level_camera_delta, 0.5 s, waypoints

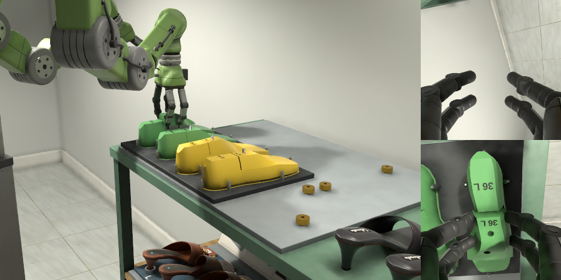R -115 383 1467, -3 100 -1, -50 0 87, 33, tips 18 -26 146, 18 23 146, -18 31 146, -18 -28 146. L -247 271 1730, 29 85 45, -91 40 -16, 39, tips 18 28 146, 18 -27 147, -18 -28 147, -18 28 146. Base. Camera 474, 0 29 96, 100 0 0

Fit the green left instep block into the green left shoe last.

R500513500500500500485t500532485i501458477m501448472r501549471 L500500500500500500501t500500500i500500500m500500500r500500500 B500500500
